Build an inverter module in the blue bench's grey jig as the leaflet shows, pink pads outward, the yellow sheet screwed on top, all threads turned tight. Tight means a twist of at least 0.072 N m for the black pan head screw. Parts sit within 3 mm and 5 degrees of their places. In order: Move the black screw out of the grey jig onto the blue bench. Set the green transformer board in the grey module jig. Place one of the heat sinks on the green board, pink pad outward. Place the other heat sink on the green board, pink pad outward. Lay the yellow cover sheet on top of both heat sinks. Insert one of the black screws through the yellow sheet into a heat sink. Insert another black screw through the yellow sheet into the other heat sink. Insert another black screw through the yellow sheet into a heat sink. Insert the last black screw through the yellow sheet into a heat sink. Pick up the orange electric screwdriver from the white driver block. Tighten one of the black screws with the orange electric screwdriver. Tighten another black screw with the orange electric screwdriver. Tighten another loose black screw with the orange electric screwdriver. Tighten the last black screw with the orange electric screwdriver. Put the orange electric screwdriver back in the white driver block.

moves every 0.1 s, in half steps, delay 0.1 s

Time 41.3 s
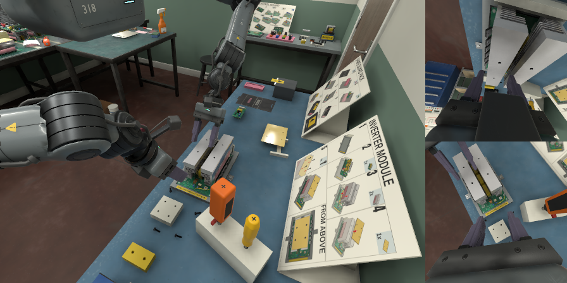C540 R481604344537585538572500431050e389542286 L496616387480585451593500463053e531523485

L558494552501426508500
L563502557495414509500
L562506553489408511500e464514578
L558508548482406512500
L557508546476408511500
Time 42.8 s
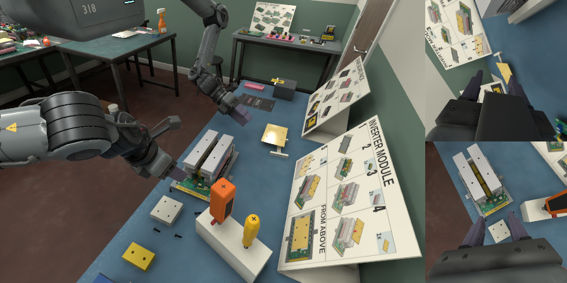C540 R481604344537585538572500431050e389542286 L542619426578545456483583553058e503547517

L553524529450468495500
L535522513470482498500
L520514503484492498500
L506506499
hold
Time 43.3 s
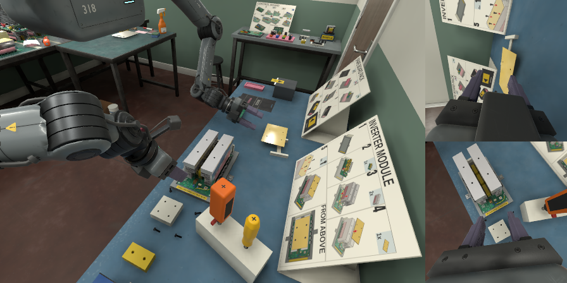C540 R481604344537585538572500431050e389542286 L554625433589527464475596510058e498557512

hold
hold
hold
L507516495500498500500
L514534488
L520538483
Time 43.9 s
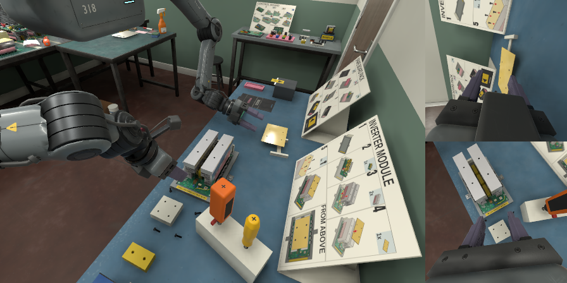C540 R481604344537585538572500431050e389542286 L555628432590527465475596510058e498558510

L524532483e508512471
L528520488
L528510490
L523504491
L519502492
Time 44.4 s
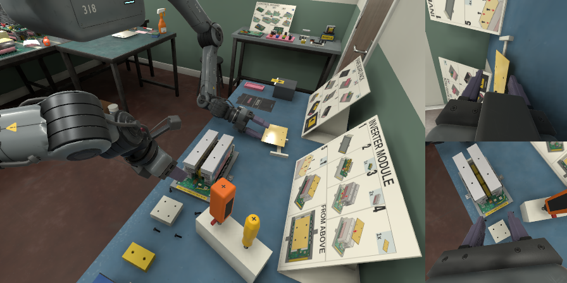C540 R481604344537585538572500431050e389542286 L562634428590527465475596510058e499561503

L513500496
hold
hold
L500500500500500502460
L500500500500500500460
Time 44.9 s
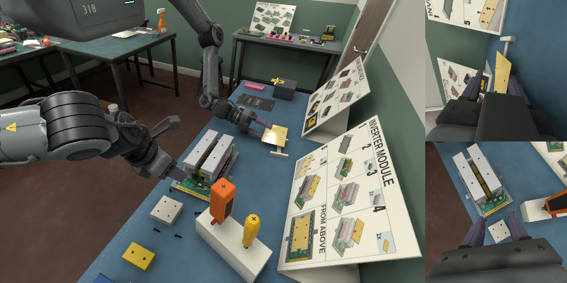C540 R481604344537585538572500431050e389542286 L564634427589527465475596510058e500561502

L500500500500500500460
hold
hold
L500498500502500500460
L500498500502500500467
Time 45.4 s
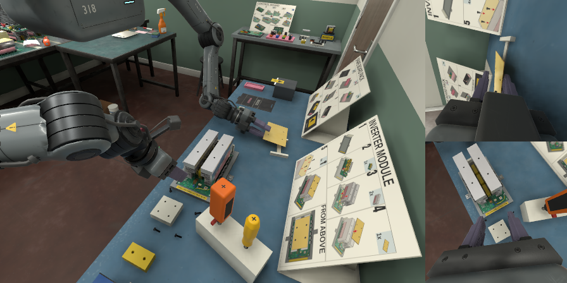C540 R481604344537585538572500431050e389542286 L564634427589528465474596510025e500561503

L500500500500500500500
hold
hold
hold
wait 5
R505484509500498500500 L502474500494500483500
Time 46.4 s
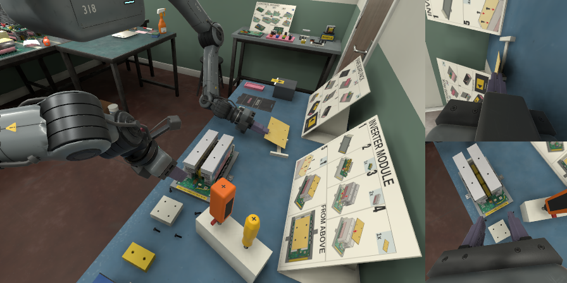C540 R481604344537585538572500431050e389542286 L564634427589528465474596510000e500561503

R511470522500494500497 L502448500488500468500
R522474547502486500500 L500442498486500466500
R533486573502478500500 L496442497488500468500e476522487
R540500592504472499500 L476452497492500481500e467518508
R542510598504470497500e595534533 L448464493e461514523
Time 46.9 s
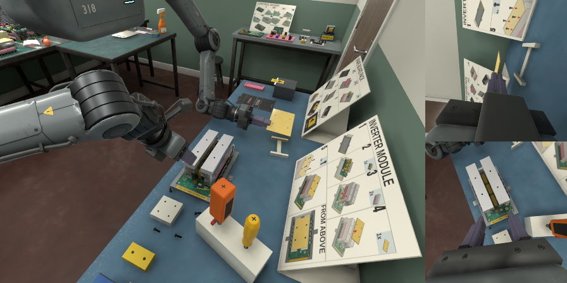C540 R487599356532584543581500441050e400548288 L563621426593501463499600500000e496565500

R538520594504472497500e586526534 L421474484e448520523
R534526577504476499500 L403480473e431528517
R521532551502484498500 L394486466500502498500e420534508
R509530525 L396488466e413534501
R501520508500498500500 L396492460e406532494
